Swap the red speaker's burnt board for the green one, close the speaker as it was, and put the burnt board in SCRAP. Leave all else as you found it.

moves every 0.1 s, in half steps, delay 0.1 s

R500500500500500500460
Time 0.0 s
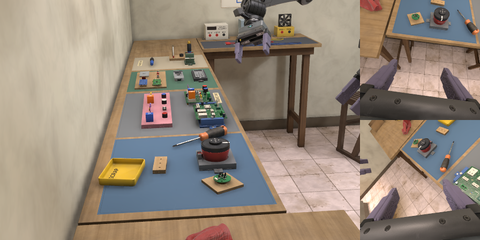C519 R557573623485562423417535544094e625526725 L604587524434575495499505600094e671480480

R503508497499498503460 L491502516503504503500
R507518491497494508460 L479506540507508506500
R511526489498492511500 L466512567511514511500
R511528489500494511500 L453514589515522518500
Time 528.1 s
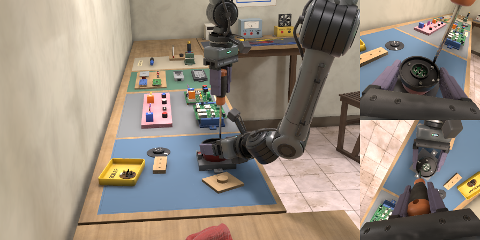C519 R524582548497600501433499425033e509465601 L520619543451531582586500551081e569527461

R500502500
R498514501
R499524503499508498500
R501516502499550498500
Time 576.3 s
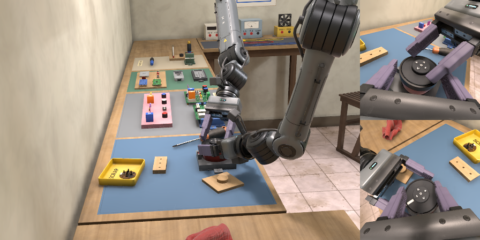C519 R520613540469564430409501540061e535512642 L520618542451531581586500552094e568525458

R514426529 L520442453488490492500
R523420549e514460585 L525430447482484486500
R529424564e526458593 L526424447478480483500
R530434566 L527428453478480483500
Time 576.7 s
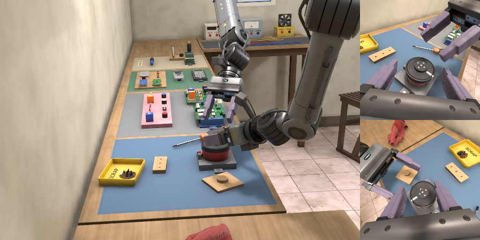C519 R523596548469564430409500541061e536503659 L525605531447544573581499559094e567509437

R523448553500500500500 L520442464482484486500
R516464537 L514458475487488490500
L506480489493494494500
R501498504
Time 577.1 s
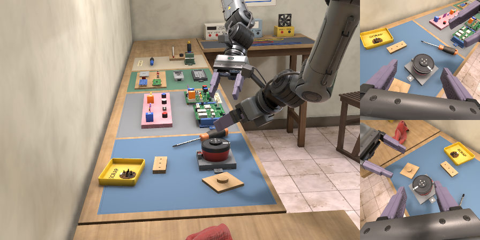C519 R528586558469565430409500541061e539497668 L530594524445558560573500568094e569500429

hold
R500500500
hold
hold
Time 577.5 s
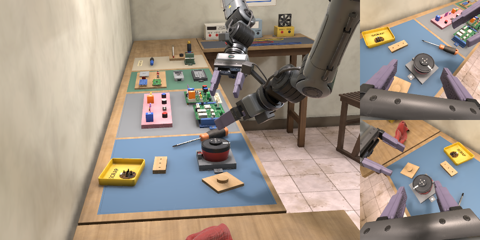C519 R527586558469564430409500541061e539497668 L529594524445558560573500568094e569500429

hold
hold
hold
hold
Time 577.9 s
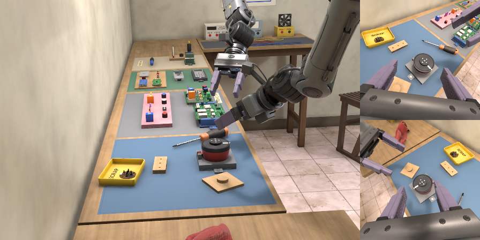C519 R527586558469564430409500541061e539497668 L529594524445558560573500568094e569500429

hold
hold
hold
hold
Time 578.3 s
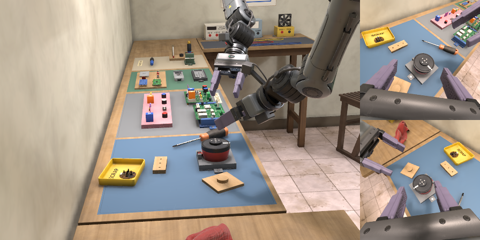C519 R527586558469564430409500541061e539497668 L529594524445558560573500568094e569500429

done
